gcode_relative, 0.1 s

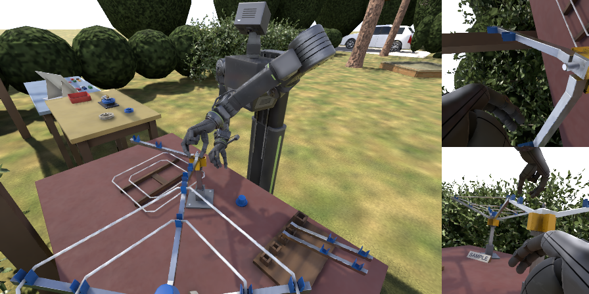R 352 230 117, 18 78 -61, 80 25 55, 40, tips 12 13 104, 20 65 105, 5 65 105, -8 34 56, -17 33 50. L 512 324 285, 43 63 -65, -86 50 -8, 26, tips 13 -20 105, 20 -59 106, 5 -59 106, -8 -34 56, -18 -33 50. Base. Camera 719 837 641, -44 -74 -52, -86 50 1

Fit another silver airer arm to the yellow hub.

T1 G91 G1 X0.0 Y0.0 Z0.0 A0.0 B0.0 C0.0 S40.1
T2 G91 G1 X-13.6 Y15.9 Z-3.6 A-0.5 B0.9 C1.9 S26.3
